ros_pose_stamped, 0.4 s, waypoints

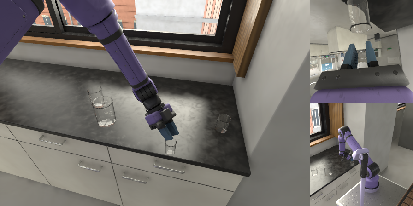R 723 -366 109, -36 -61 -71, 86 -50 0, 22. Camera 298 -413 578, 77 20 -61, 25 -97 0
pose: {position: {x: 0.7230, y: -0.3657, z: 0.1089}, orientation: {x: 0.800, y: 0.461, z: -0.333, w: 0.190}}
gripper: {position: 0.0225}

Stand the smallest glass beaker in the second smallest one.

pose: {position: {x: 0.7259, y: -0.3691, z: 0.0869}, orientation: {x: 0.802, y: 0.458, z: -0.332, w: 0.190}}
gripper: {position: 0.0069}
